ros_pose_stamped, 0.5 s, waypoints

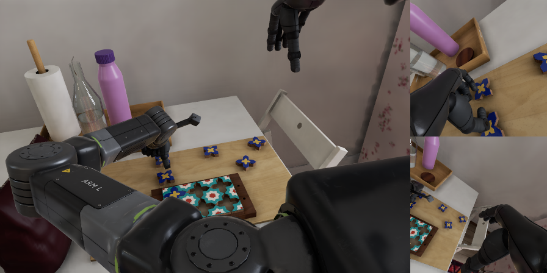R 437 22 409, 0 0 -100, 100 0 0, 96, tips 15 -12 123, 21 106 124, 4 106 125, -13 107 122, -28 104 102. L 624 297 41, 0 -1 -100, -97 -25 0, 23, tips 17 -21 106, 16 -74 108, 6 -43 74, -10 -40 66, -21 -39 60. Base. Camera -105 248 621, 82 -9 -57, -15 -99 -6
right_pose: {position: {x: 0.4370, y: 0.0219, z: 0.4087}, orientation: {x: 0.707, y: 0.707, z: -0.001, w: 0.001}}
right_gripper: {position: 0.0960}
right_thumb: {thumb_x: 0.0149, thumb_y: -0.0121, thumb_z: 0.1231}
right_index: {index_x: 0.0211, index_y: 0.1056, index_z: 0.1242}
right_middle: {middle_x: 0.0039, middle_y: 0.1063, middle_z: 0.1253}
right_ring: {ring_x: -0.0125, ring_y: 0.1067, ring_z: 0.1216}
right_little: {little_x: -0.0281, little_y: 0.1044, little_z: 0.1022}
left_pose: {position: {x: 0.6245, y: 0.2973, z: 0.0413}, orientation: {x: 0.791, y: -0.611, z: 0.002, w: 0.004}}
left_gripper: {position: 0.0229}
left_thumb: {thumb_x: 0.0168, thumb_y: -0.0206, thumb_z: 0.1061}
left_index: {index_x: 0.0164, index_y: -0.0736, index_z: 0.1079}
left_middle: {middle_x: 0.0060, middle_y: -0.0434, middle_z: 0.0742}
left_ring: {ring_x: -0.0101, ring_y: -0.0403, ring_z: 0.0657}
left_little: {little_x: -0.0209, little_y: -0.0393, little_z: 0.0595}
base: {forward: 0.0000, left: 0.0000, turn_left: 0.000}

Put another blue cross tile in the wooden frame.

right_pose: {position: {x: 0.4369, y: 0.0222, z: 0.4087}, orientation: {x: 0.707, y: 0.707, z: -0.001, w: 0.001}}
left_pose: {position: {x: 0.6588, y: 0.3029, z: 0.0287}, orientation: {x: 0.727, y: -0.686, z: -0.001, w: -0.002}}
left_gripper: {position: 0.0230}
left_thumb: {thumb_x: 0.0162, thumb_y: -0.0209, thumb_z: 0.1062}
left_index: {index_x: 0.0166, index_y: -0.0728, index_z: 0.1077}
left_middle: {middle_x: 0.0061, middle_y: -0.0434, middle_z: 0.0740}
left_ring: {ring_x: -0.0101, ring_y: -0.0402, ring_z: 0.0655}
left_little: {little_x: -0.0206, little_y: -0.0395, little_z: 0.0595}
